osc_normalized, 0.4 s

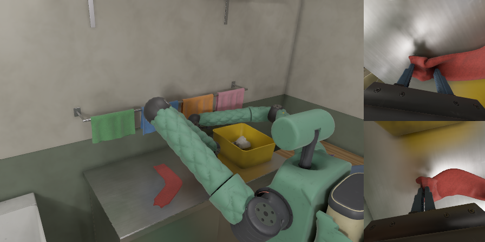R 835 -212 84, -3 -21 -98, -99 13 0, 4. L 612 -95 15, 0 0 -100, 53 -85 0, 50. Base. Camera -270 881 948, 70 -59 -40, -64 -77 3

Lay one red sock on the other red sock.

[0.000, 0.000, 0.000, 0.000, 0.000, 0.000, 0.88, 0.007, -0.016, 0.002, -0.003, -0.002, -0.006, 0.33, 0.000, 0.000, 0.000]
